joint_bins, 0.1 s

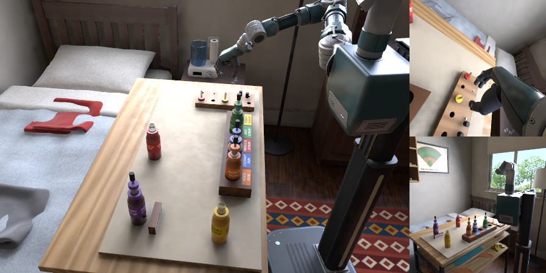R joints 74 115 -89 120 67 -43 37, 351 -497 177, 0 0 -100, 94 -34 0, 41, tips 15 19 124, 24 75 126, 7 75 125, -10 41 66, -22 39 59. Torso joints 719. Base. Camera 630 845 934, -11 -77 -63, -99 13 2

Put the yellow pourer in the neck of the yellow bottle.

127 124 119 126 115 134 140 109 128 128 128 128 128 128 128 128 128 128 128 128 128 128 128 128 128 128 128
